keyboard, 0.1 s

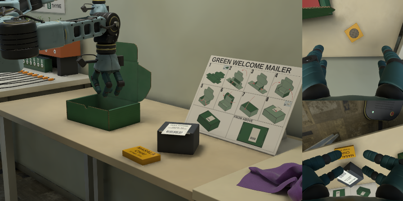R -134 324 1410, 0 100 0, -45 0 90, 36, tips 19 -26 110, 19 26 110, -19 26 111, -19 -26 110. L -233 203 2157, 0 100 -1, -64 1 77, 112, tips 18 67 130, 19 -67 131, -19 -67 131, -19 67 130. Base. Camera 524, 0 23 97, 100 1 0

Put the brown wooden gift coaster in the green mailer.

R> x1 L> f23 w1 q3
